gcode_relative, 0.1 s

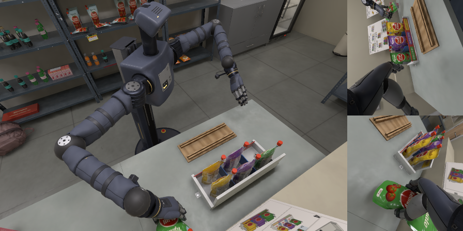R 387 -584 949, 4 -34 -94, 60 76 -25, 54, tips 21 13 125, 21 83 125, 4 80 126, -13 93 120, -28 99 105. L 548 137 992, 77 0 -64, 0 100 0, 96, tips 15 19 118, 21 -112 122, 4 -113 121, -13 -114 118, -28 -112 97. Base. Camera 493 -669 1658, -30 59 -75, 91 40 -5

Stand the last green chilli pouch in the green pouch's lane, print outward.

T1 G91 G1 X4.8 Y-3.5 Z6.2 A-3.4 B-1.7 C0.9 S38.8
